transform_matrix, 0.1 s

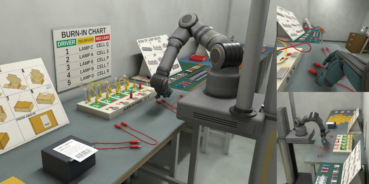R 372 -68 41, 55 -31 -77, -45 -89 4, 11, tips 15 23 90, 14 57 92, 5 36 62. Base. Camera -213 1069 499, 51 -80 -32, -84 -54 2
matrix: 0.703 -0.448 0.552 0.372 -0.324 -0.893 -0.313 -0.068 0.633 0.041 -0.773 0.041; gripper: 0.011; thumb: 0.015 0.023 0.090; index: 0.014 0.057 0.092; middle: 0.005 0.036 0.062
base: 0.000 0.000 0.000

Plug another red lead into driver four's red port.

matrix: 0.704 -0.448 0.551 0.387 -0.324 -0.893 -0.313 -0.074 0.633 0.042 -0.773 0.030; thumb: 0.015 0.022 0.091
